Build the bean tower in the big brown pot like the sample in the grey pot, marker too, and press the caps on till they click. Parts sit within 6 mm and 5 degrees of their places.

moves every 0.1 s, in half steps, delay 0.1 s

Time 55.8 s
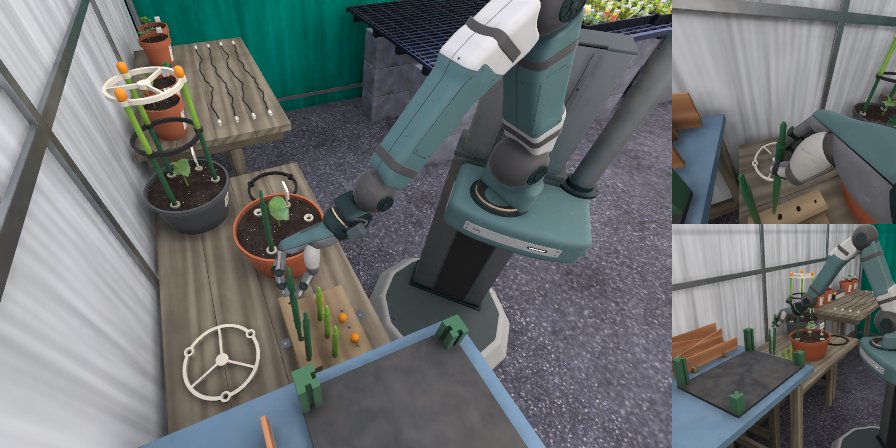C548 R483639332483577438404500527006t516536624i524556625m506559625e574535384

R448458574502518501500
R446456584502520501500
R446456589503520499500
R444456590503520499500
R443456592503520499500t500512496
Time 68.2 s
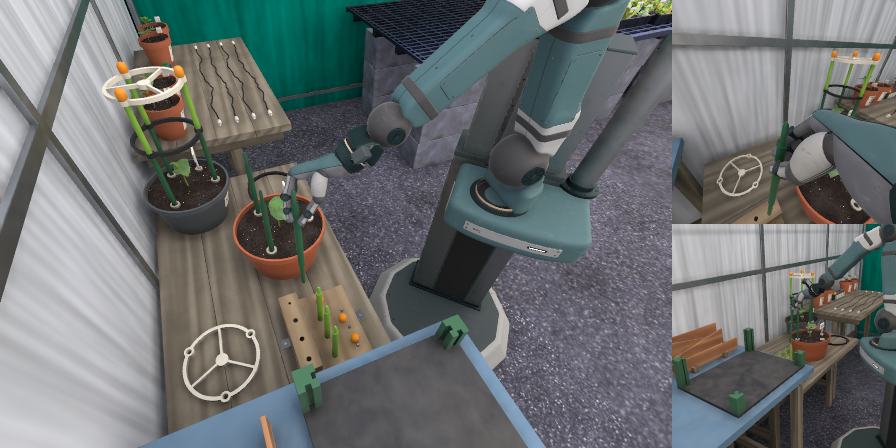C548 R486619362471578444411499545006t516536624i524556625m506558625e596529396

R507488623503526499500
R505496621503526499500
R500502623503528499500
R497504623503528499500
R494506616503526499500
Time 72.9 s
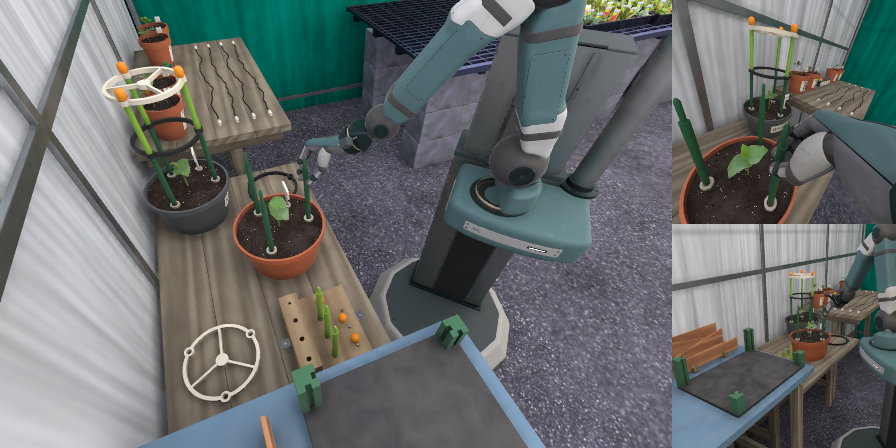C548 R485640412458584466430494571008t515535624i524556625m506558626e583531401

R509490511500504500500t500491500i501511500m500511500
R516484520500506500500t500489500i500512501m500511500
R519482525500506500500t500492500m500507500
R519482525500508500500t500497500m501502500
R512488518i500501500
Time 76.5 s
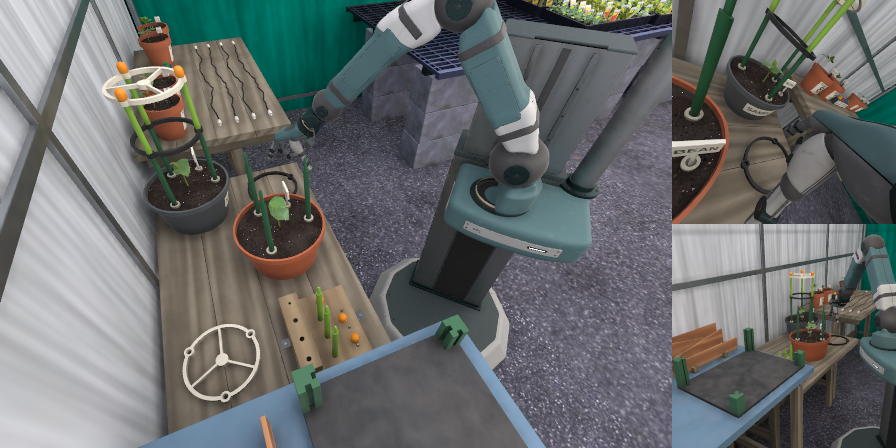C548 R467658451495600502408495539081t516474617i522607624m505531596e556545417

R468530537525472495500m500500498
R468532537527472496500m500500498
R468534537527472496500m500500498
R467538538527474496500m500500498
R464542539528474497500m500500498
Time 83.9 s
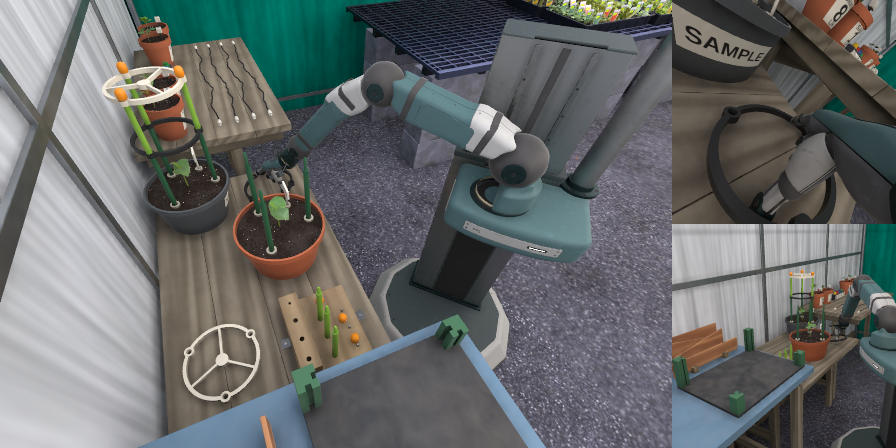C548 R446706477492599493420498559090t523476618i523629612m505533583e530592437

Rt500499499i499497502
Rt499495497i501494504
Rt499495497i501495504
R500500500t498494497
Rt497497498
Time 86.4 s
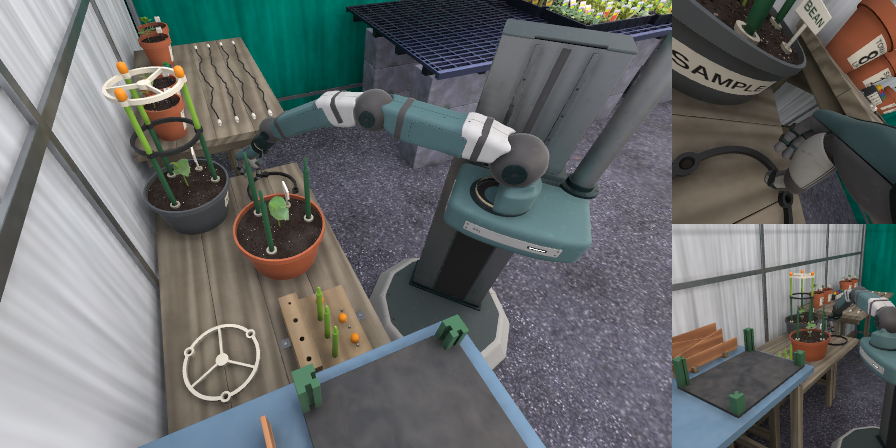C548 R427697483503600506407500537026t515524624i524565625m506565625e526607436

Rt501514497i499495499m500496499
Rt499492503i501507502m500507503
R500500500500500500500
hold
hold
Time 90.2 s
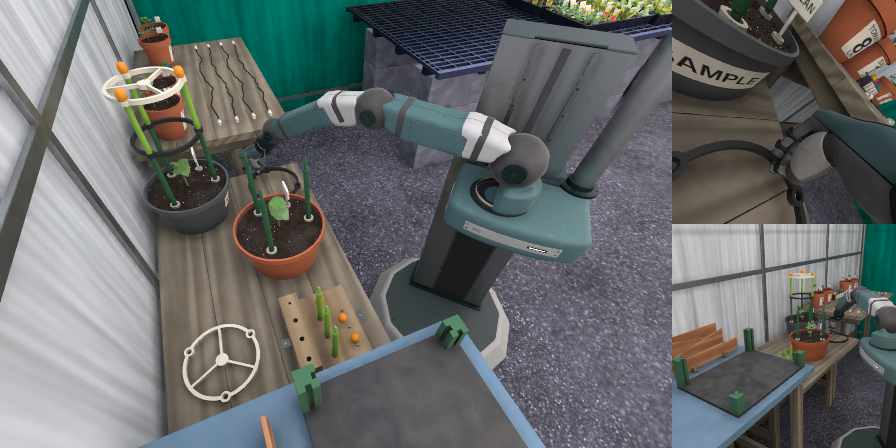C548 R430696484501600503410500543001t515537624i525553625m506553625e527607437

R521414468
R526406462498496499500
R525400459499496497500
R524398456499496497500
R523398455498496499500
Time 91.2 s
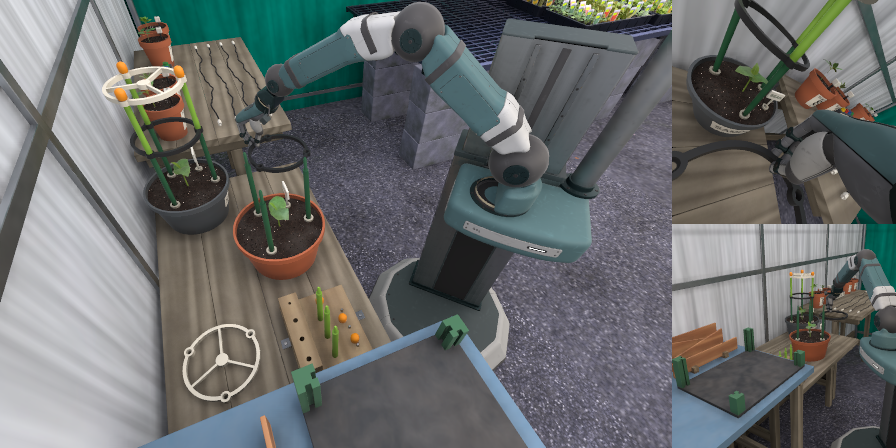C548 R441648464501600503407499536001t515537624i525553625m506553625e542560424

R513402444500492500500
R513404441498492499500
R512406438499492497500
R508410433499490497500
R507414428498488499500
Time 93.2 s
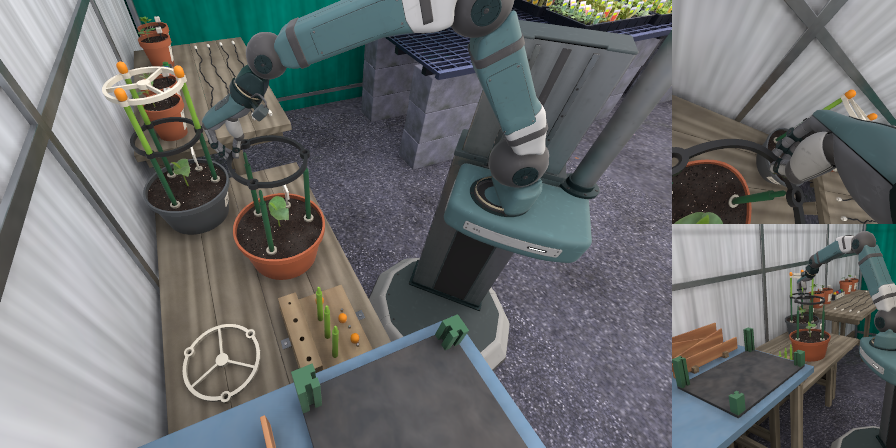C548 R444617405500600503400500503001t515537624i523553625m506552625e558541400

hold
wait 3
R500502500504496498500
R499504497505492496500
R498504496505490496500
R498504496505490496500
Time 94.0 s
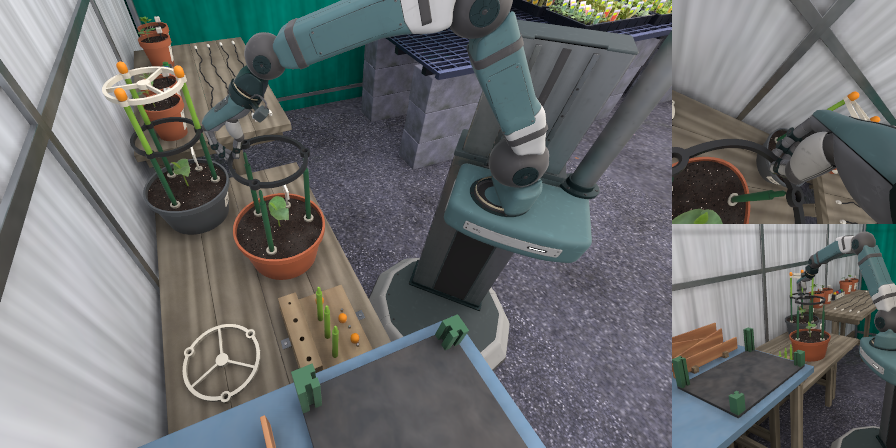C548 R444617405501600505400501499001t515537624i523553625m506552625e558542400

R499506497505490496500
R499506497505492496500
R498508499
R500512500
R500514500
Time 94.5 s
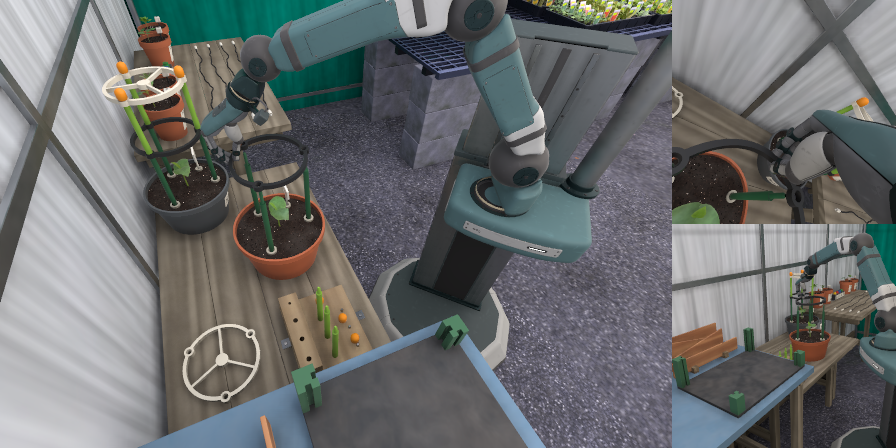C548 R444619404503599509400504493001t515537624i523553625m506552625e556543400

R501514498
R501514498
R500514500
R501512503499502502500
R499510504497506501500
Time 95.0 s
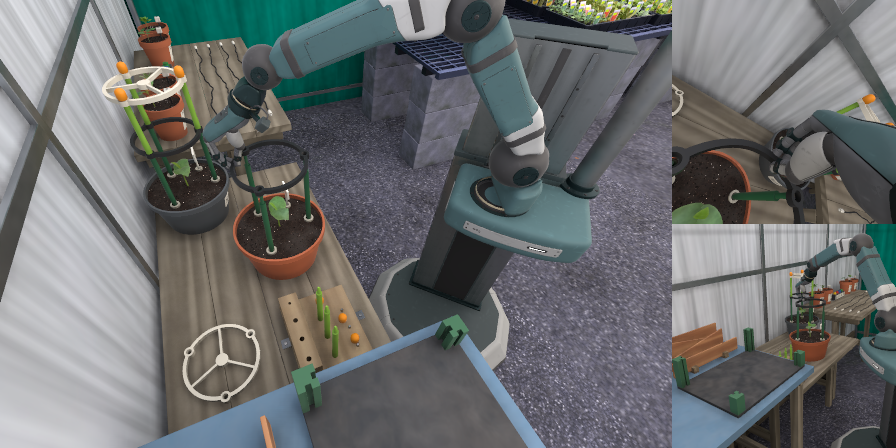C548 R444622404503600509400504493001t515537624i523553625m506552625e555543400

R500508507496508499500
R499508509496508499500
R500504507497506501500
hold
hold
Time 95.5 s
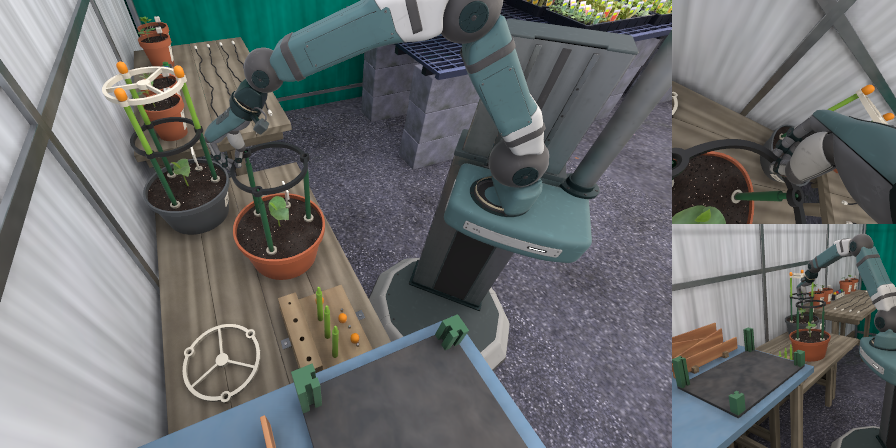C548 R444624406503600506400503499001t515537624i523553625m506552625e555544401

Rt505535483i496484493m498483491
Rt501513496i499494498m499494497
Rt500499500i502501500m500501500
Rt500497500i503502500m500503500
Rt500496499i501505499m500504499
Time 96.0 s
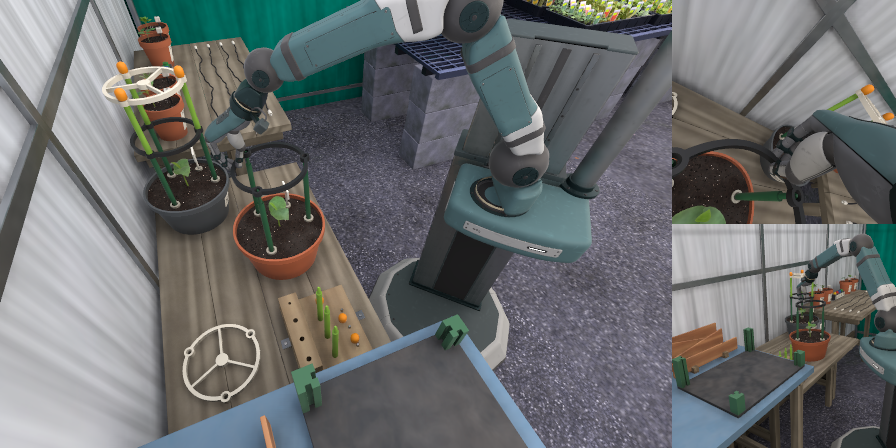C548 R444624406503600506400503499005t515535625i523555625m506554626e555544401

Rt500490499i501513500m500514499
R500500500t500492499i500511500m500511499
Rt500496500i500506500m500507500
Ri500501500
hold
Rt500501500
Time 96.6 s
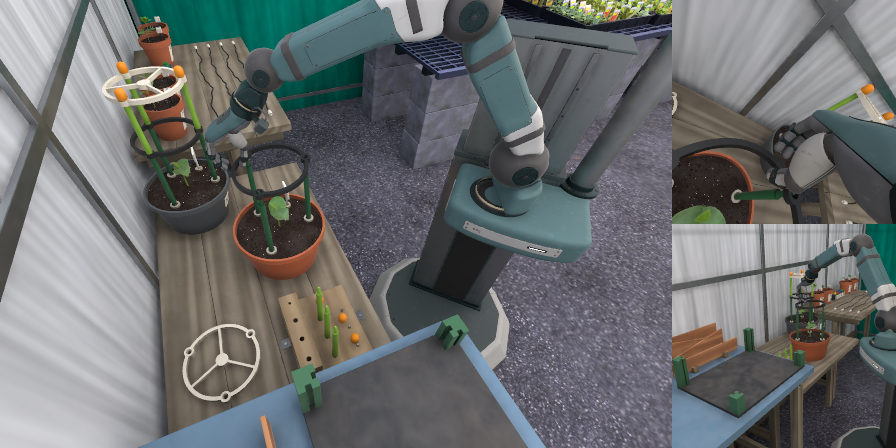C548 R444624406503600506400503499025t515527624i524566625m506567625e555544401

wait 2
R500482500t500503500m500498500
R500466500t502517495i499493498m499492497
R503458499t501506499i500498500m500497499
R508462498t502518494i499491498m500491497
R528468497499502502500t499497502i500501501m500500501
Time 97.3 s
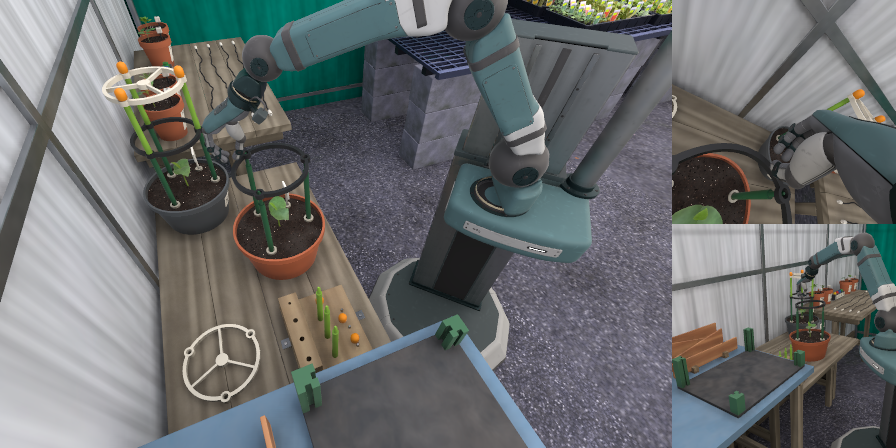C548 R444618406503600506400503499010t516537622i523563624m506562624e556543400

R550474497497504501500t501510496i499494498m500494498
R577472501494508501500t498488504i501504502m500505503
R594474507493512503500t499489503m500505502
R607484516493516503500
R611498524494514501500i500501500
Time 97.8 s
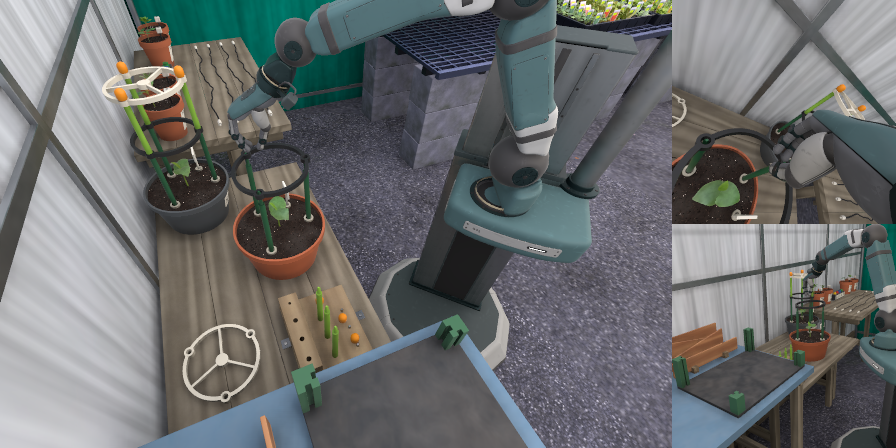C548 R461611406501600502400501506015t515533624i524563626m506563625e571535400

R604510524497510501500
R592514518500508500500
R570516511500506500500
R546518507
R522524503
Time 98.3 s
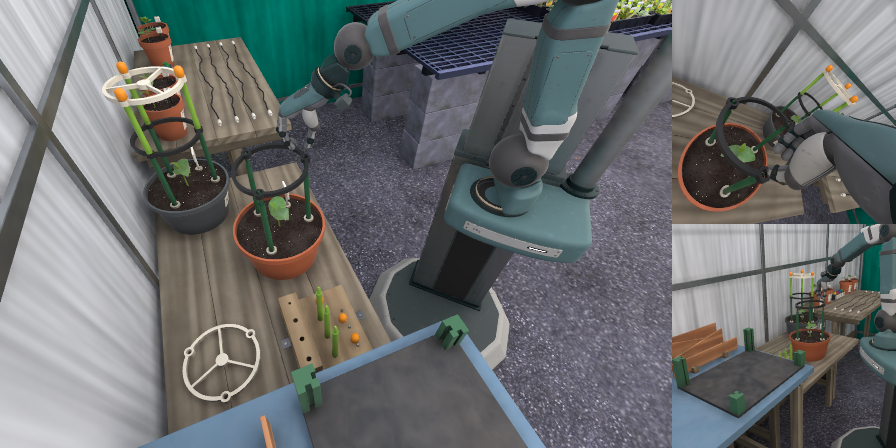C548 R484614410499600500401499514018t515531624i524563625m506564625e594529398

R506528502
R500518500
R500508500
hold
hold
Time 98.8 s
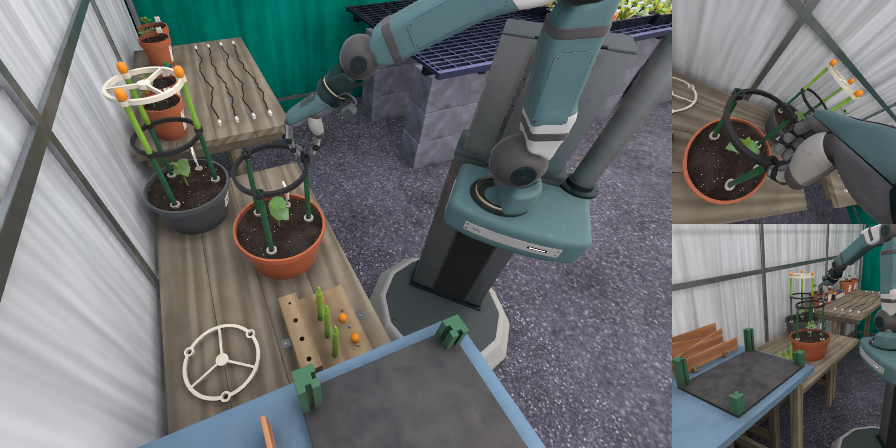C548 R486618410500600500401500514018t515531624i524563625m506564625e594529398

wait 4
R500504500t500505500i500495500m500495500
R500510500
R500514500t500505500i500495500m500495500
R503514499t501509497i499495498m500496498
R503514499t500501500i500499500m500499500
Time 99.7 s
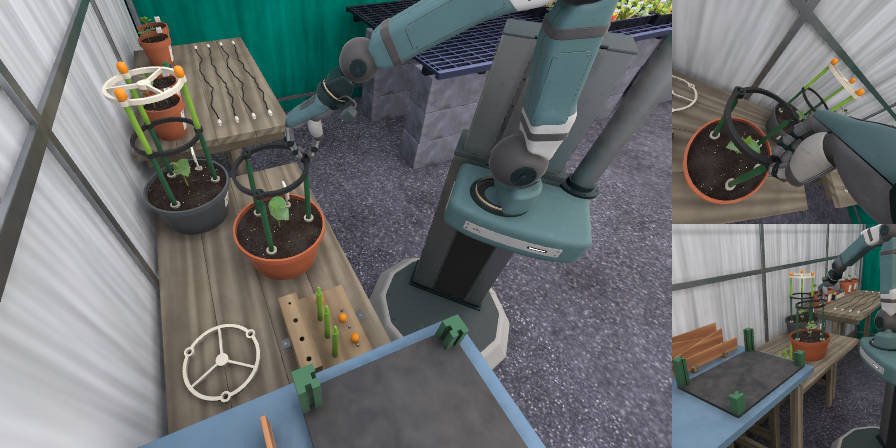C548 R486620410500600500401500514009t515535624i524558625m506559625e594529398

R500516500t501508497i499496498m500496498
R500518500t501517493i499491497m499491496
R500518500t502521491i498489496m499491496
R500514500t501510496i499495498m500498500
Rt501507498i499497499m501502502
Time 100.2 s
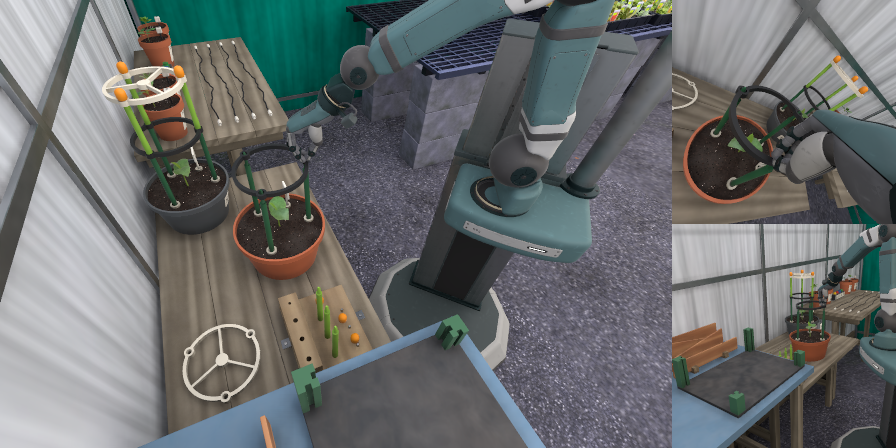C548 R486623410500600500401500514000t516545621i523553624m505549620e592529399

Rt500502499i499498499m501505503
Rt500501500i500499500
R499508497t499492503i501504501m501511506
R498516499498502499500m501513507
R497526501m501514507
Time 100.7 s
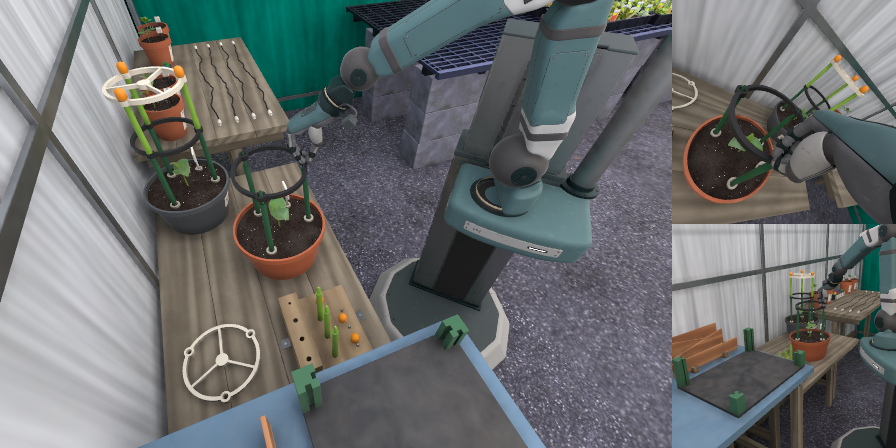C548 R486623411499600500401499514000t516541623i524555625m506549620e592530399

R495536504i500501501m501516508
R495544504m501519510
R496548502m501522511
R496532502i498496499m501515505
R502530501499500497500
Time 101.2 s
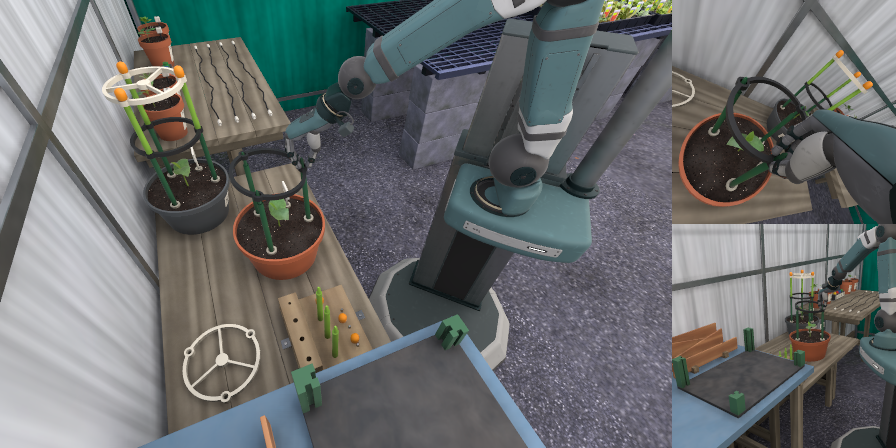C548 R485628412499600500401498515005t516537625i525559626m506555624e589530399

R500528500i499497499m502516507
R503524499i499497499m502517507
R503518499m502518508
R503512499m502519508
R503504499i498496499m502519508
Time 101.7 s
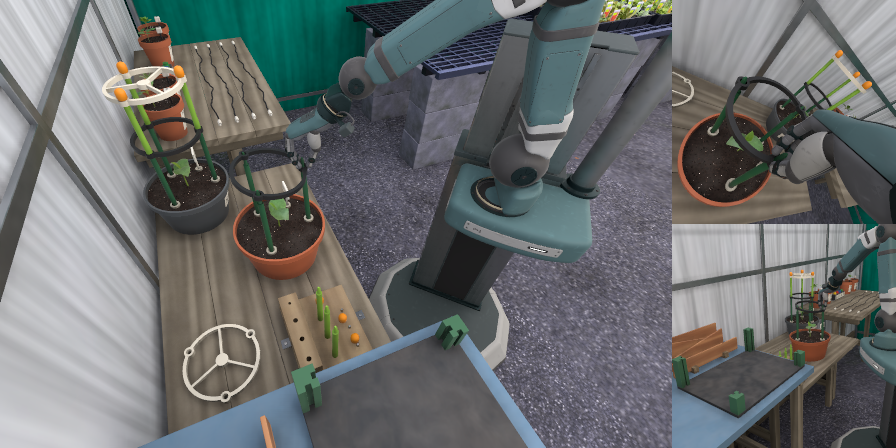C548 R484628412498600500401498515006t516537625i525559626m506555624e589530399

R501504498m502519508
Ri498494498m502518506
Ri498493498
Ri498492497m502515504
hold
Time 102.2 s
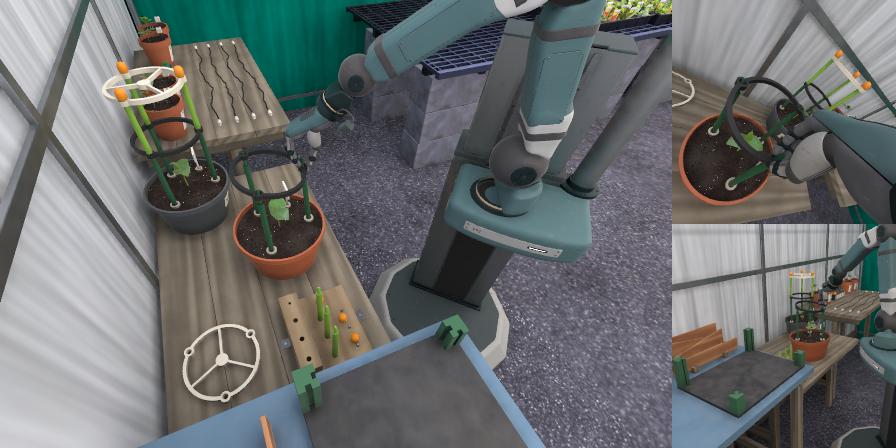C548 R485627412499600500401499515009t516537625i524560626m507560627e589530399

Ri499493498m501512504
Rm501512504
Rm501511504
hold
Rm501510503
Rt500494500i500501498m500515502
Ri500504499m500516502
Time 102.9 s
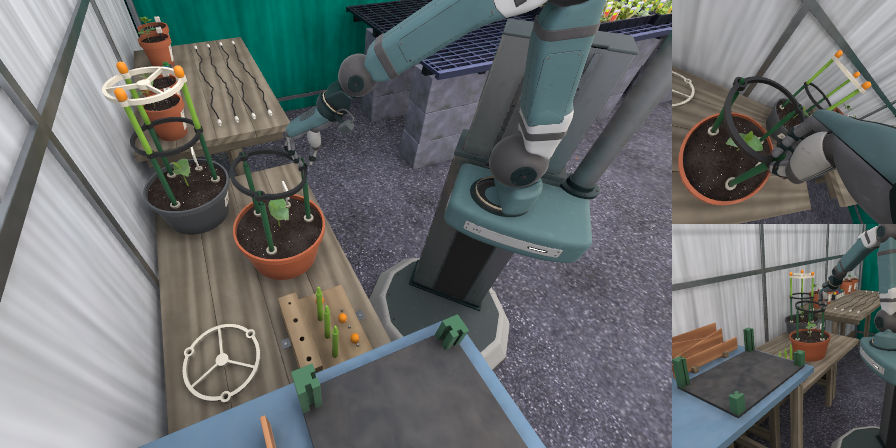C548 R485627412499600500401499515006t516537625i523555625m507560627e589530399

R499506497i500506499m500516503
R498504499i500505500m500514503
R498500499i500504500
R498488499i500503501m500507502
R498474499m500504502
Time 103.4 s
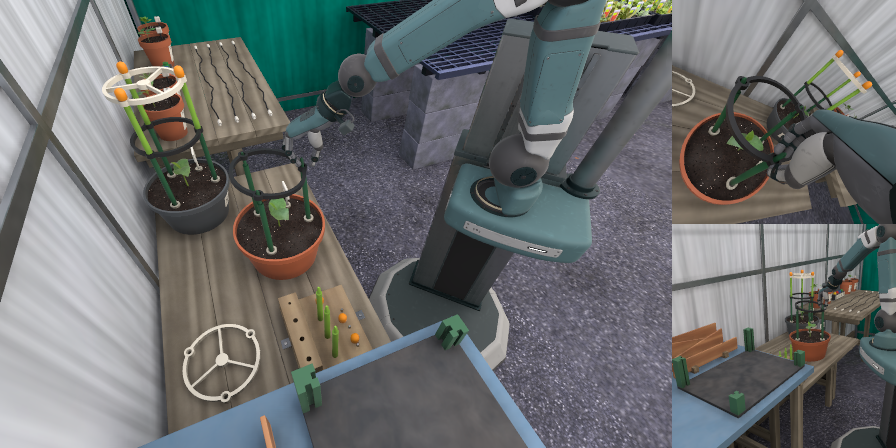C548 R485627412500600500401500515020t515531625i523562624m506570626e589530399

R498458499i501500501m500496500
R498452499m500491498
R486456500m500491498
R466462501m500494498
R440460503497502501500
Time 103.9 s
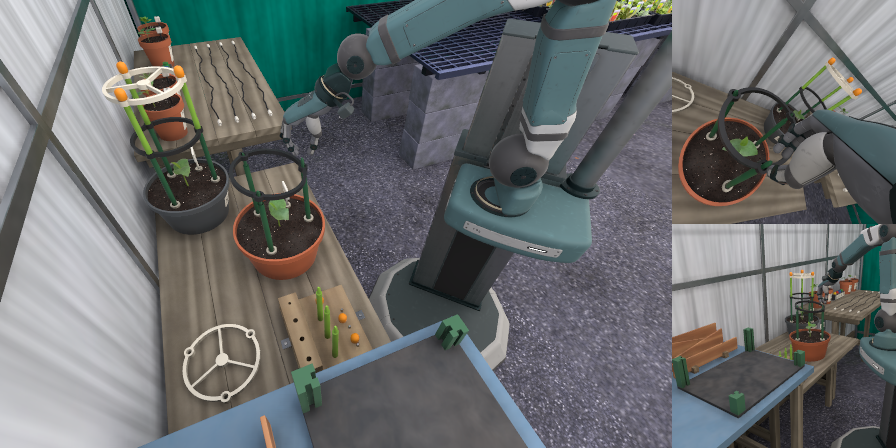C548 R484617412500600500401500515019t515531625i524563625m506566626e593529399

R419458506
R402472509
R396494512
R399512514502498501500
R409520514502496501500
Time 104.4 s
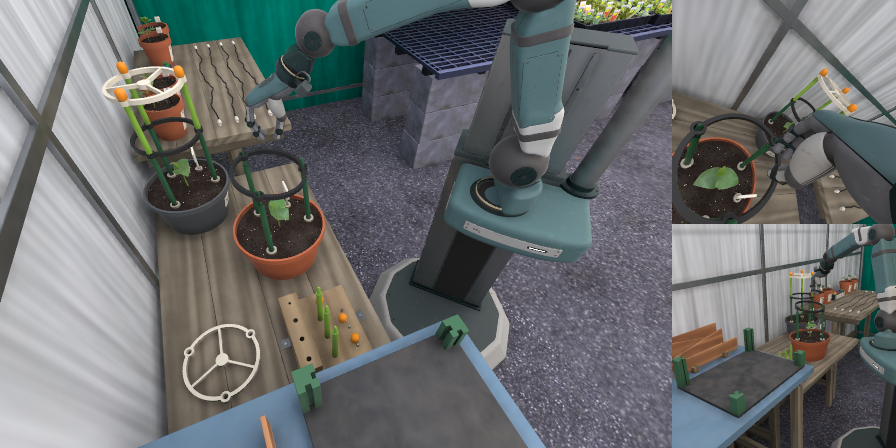C548 R463610413500600499401501516018t515531625i524563625m506564625e576533401

R433524510
R458526506
R481526504
R494526501
R500520500
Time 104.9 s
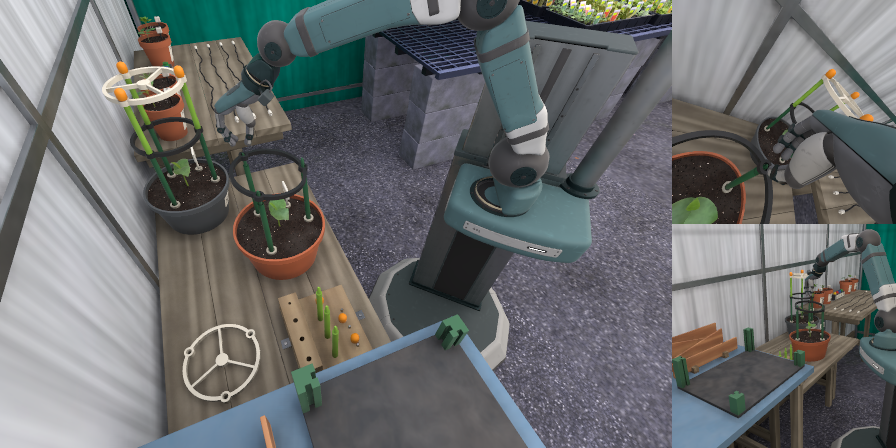C548 R448615416500600500401500514018t515531625i524563625m506564625e561540403

hold
R500500500500500500500
R500500500
hold
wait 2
R500506500t500505500i500496500m500495500
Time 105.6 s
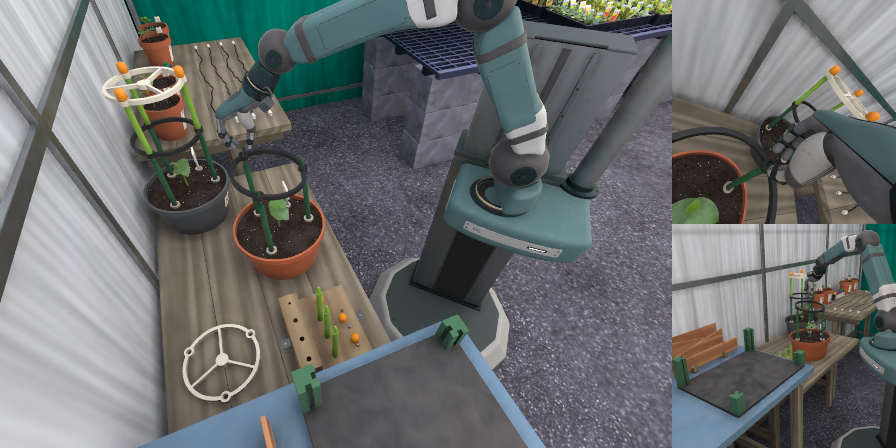C548 R447618416500600500401500514018t515531625i524563625m506564625e560540403

R500510500
R500514500t500505500i500495500m500495500
R500514500t500505498i499498499m500498499
R500518500t501514495i498493498m499493497
R500520500t499500500i500499500m500499500
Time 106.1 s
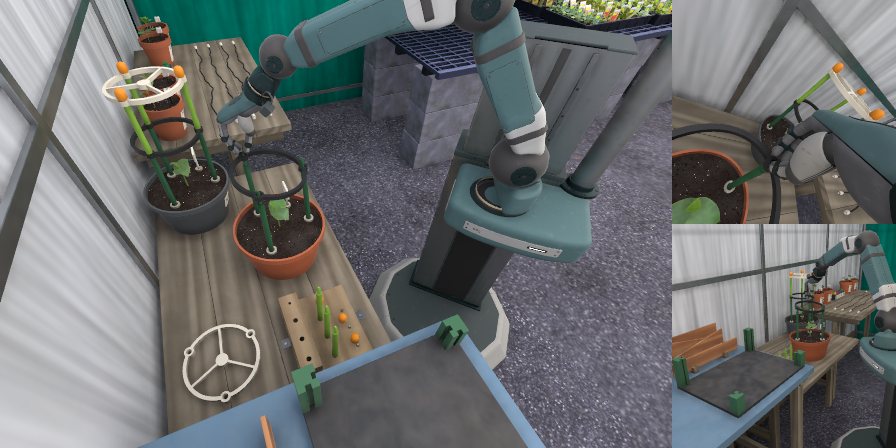C548 R447621416500600500401500514005t516538624i524558625m506558625e560541403

R500522500
R502524501i501503502
R502524501t500497501i501504502
Ri501504502m500502502
R501514498i501505502
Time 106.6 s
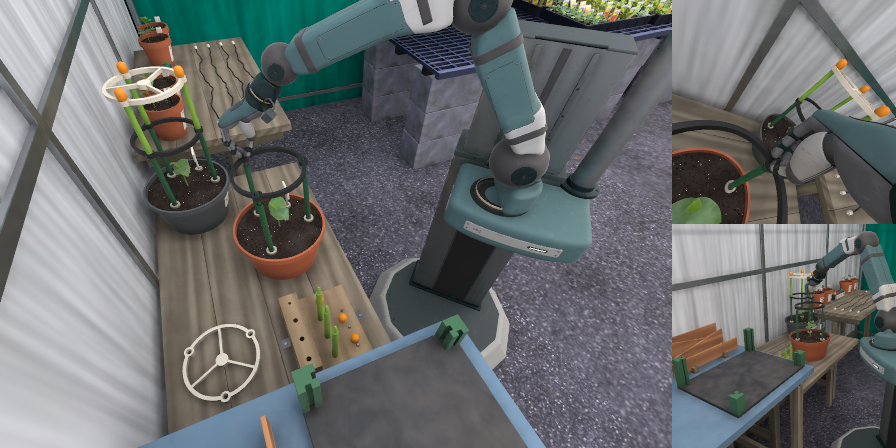C548 R447624416499600500401499515003t515538624i523555625m506556624e559541403

Rt500498501m500503502
Ri501505501
Rt500498500i501505501
R500512500
R502522501t501498500i499500500
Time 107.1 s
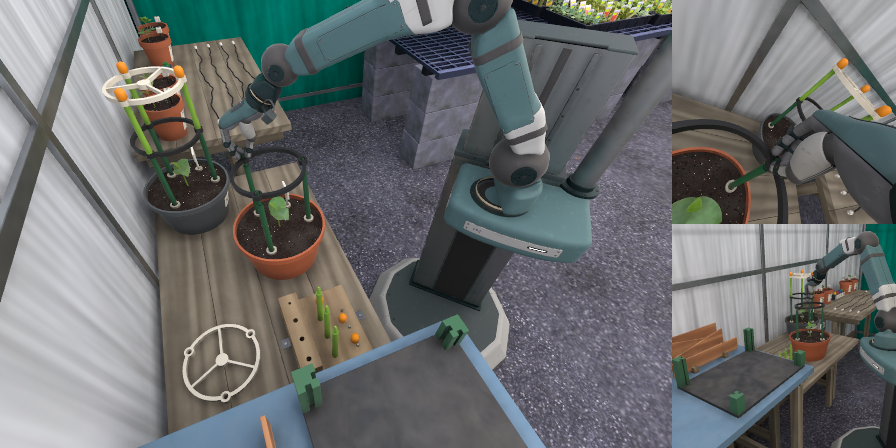C548 R447624416500600500401500514006t515537624i524560626m506556625e559541403

R503536502t501498501i499498500m501504502
R503546502i500497499
R503552502m501506503
R502544501i500497499
Ri499496499m500506504
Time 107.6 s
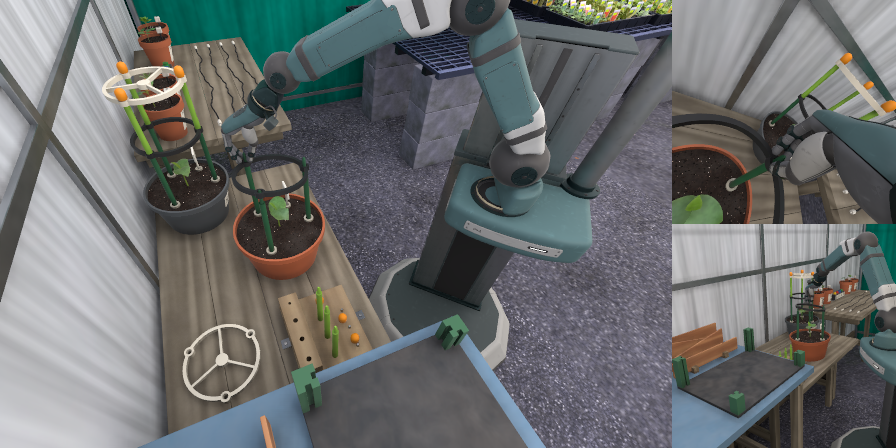C548 R448628417499600500401499515006t515537624i525560626m507556624e558542404

R503528499499500497500m500506504
R503522499i499496499
R503512499m500507504
R501504498i499497499
R501502498m500508504
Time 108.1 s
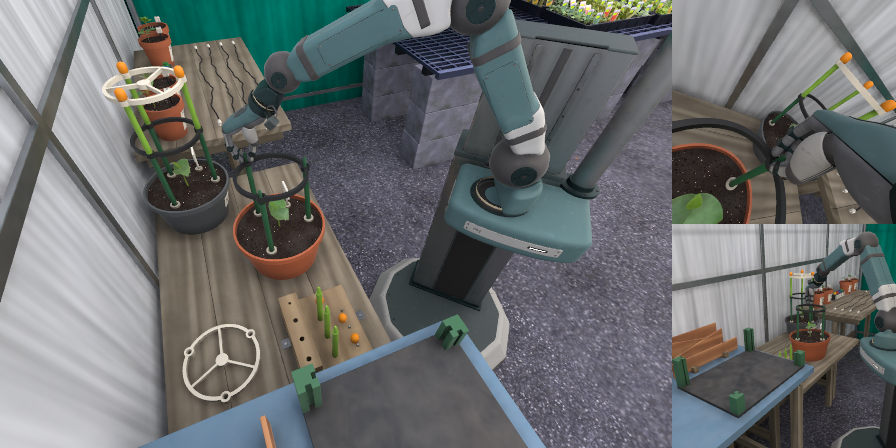C548 R448628417499600500401499515005t515536624i524557625m506556624e558542404

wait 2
Rt500501499m501506503
hold
Ri500499500
Ri501501500m500504502
Rm500503502
Ri500501500
hold
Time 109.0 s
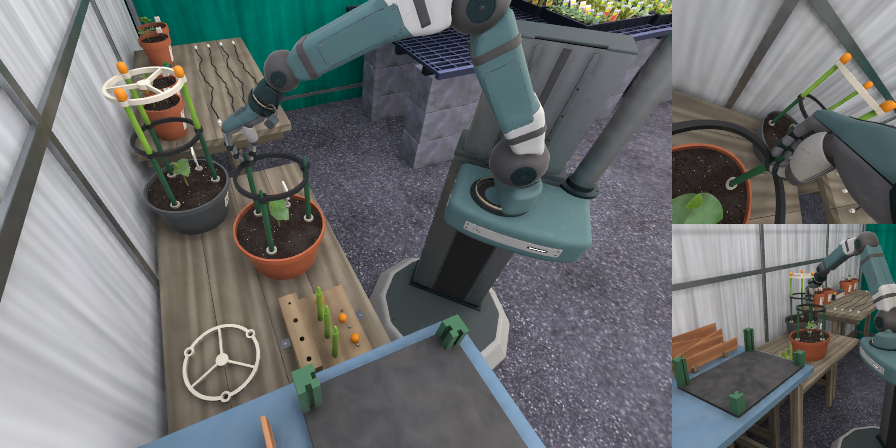C548 R448627417499600500401499515007t516536624i524557625m507559626e558541404

Rt499494500i500507500m500509501
R498506499m500510501
R498504499
R499502497m500506501
R501496498
R500482500m500499499
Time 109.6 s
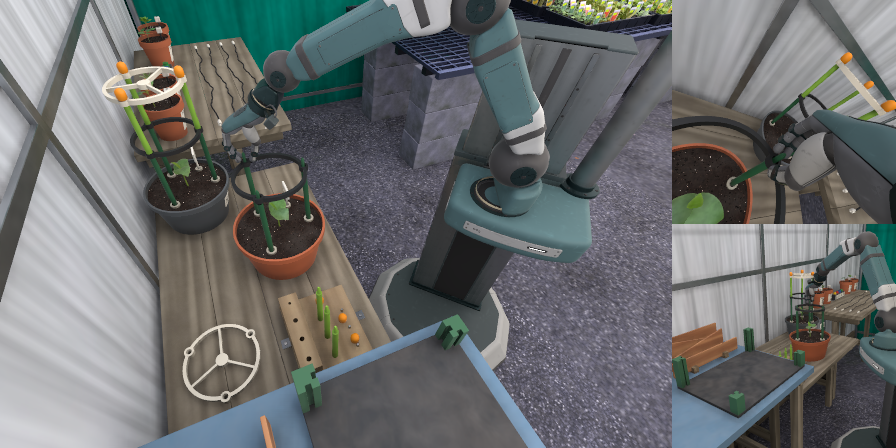C548 R448628416500600500401500515021t515530624i524563625m506568627e558542404

R500466500m500495499
R500456500m500495499
R499452497
R506458487500498500500
R514464471500496500500
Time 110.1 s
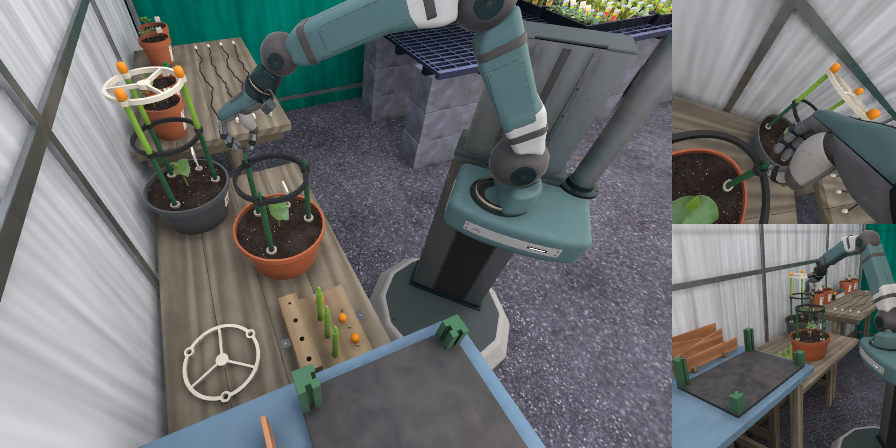C548 R448618416500600500401500515019t515530624i524563625m506564626e561540403

R524468449498494499500
R533466433498492499500
R538478417498486499500
R542494408500484500500
R542508405500480500500
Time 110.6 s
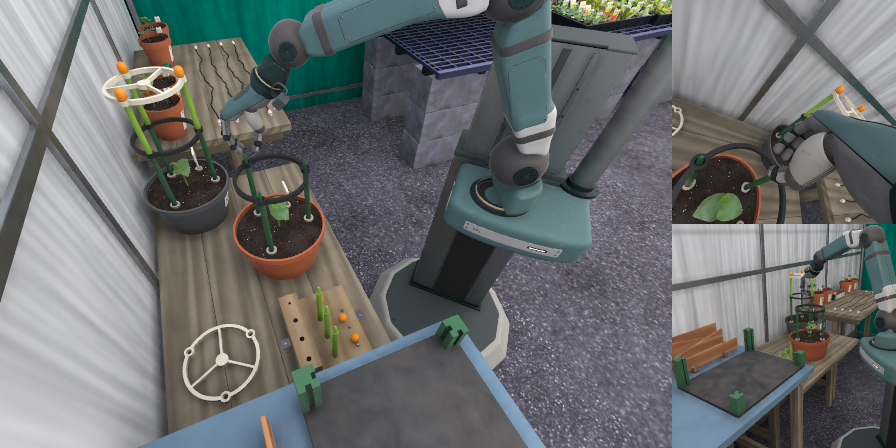C548 R456611401500600499400500506019t515530624i524563625m506564626e569536399

R538514410502480501500
R528516430501484498500
R517518453501490498500
R507524476
R502528489
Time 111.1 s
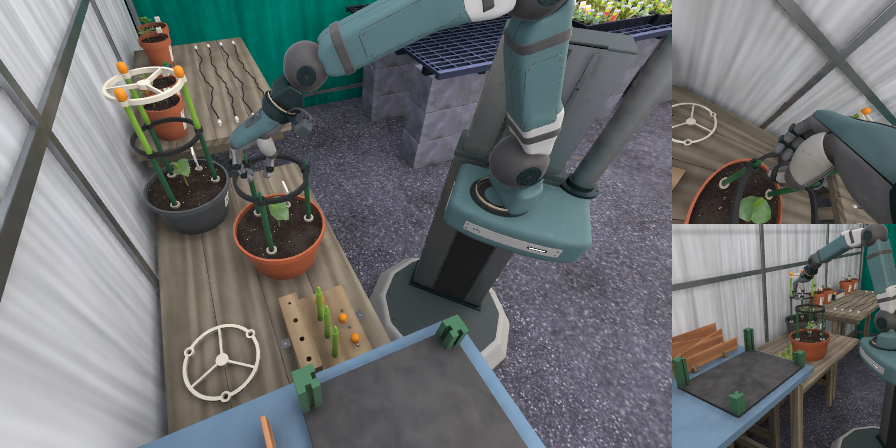C548 R463615384500600500400500493019t515530624i524563625m506564626e575533395

R501520496
R501508498500500500500
hold
hold
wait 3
R498504499t500504501i500497501m500494500
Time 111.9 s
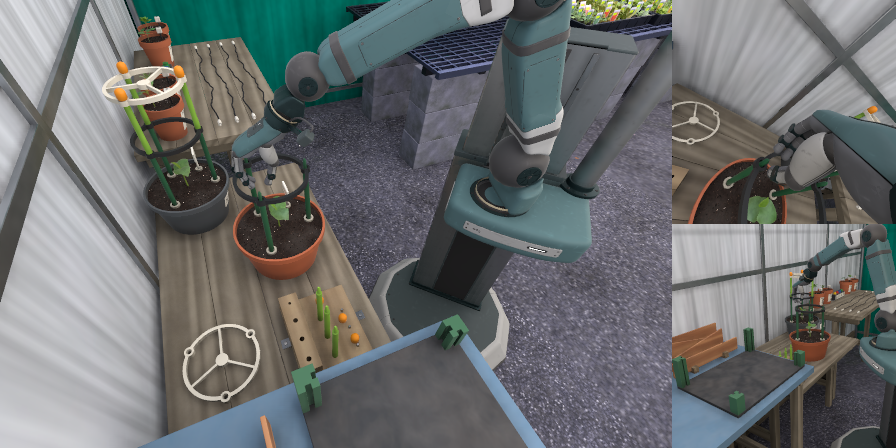C548 R464618383500600500400500493019t515530624i524563625m506564626e574534395

R498508496
R497510493t500504500i500495500
R499508494t501505499m500497499
R498508496500498500500t501513496i499493498m500493497
R498510496t500504499i499498499m500498499
